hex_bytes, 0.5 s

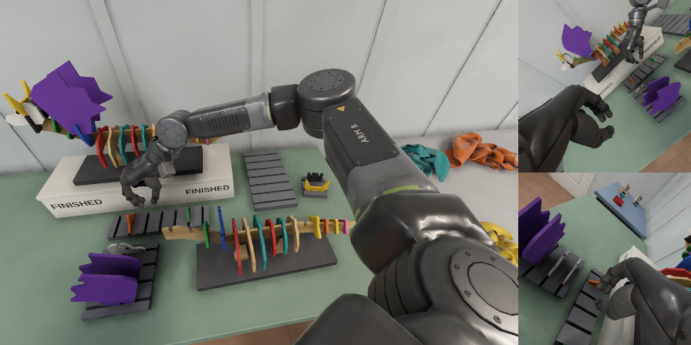R -274 467 394, -5 100 -2, -98 -5 -18, 13, tips 15 33 125, 24 61 126, 6 61 125, -10 40 66, -21 39 59. L -439 303 121, 0 100 6, 0 6 -100, 12, tips 15 -33 124, 24 -60 126, 6 -60 125, -10 -40 66, -22 -39 59. Base. Head -40 41. Camera 1405, 1 68 73, 100 -2 0

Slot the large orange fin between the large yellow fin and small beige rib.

6E0B71AA9800800800DDE8008008008008008008008008008008008008008008007F5807803800800800DF2800800800800800800800800800800800800800800800800800800800800
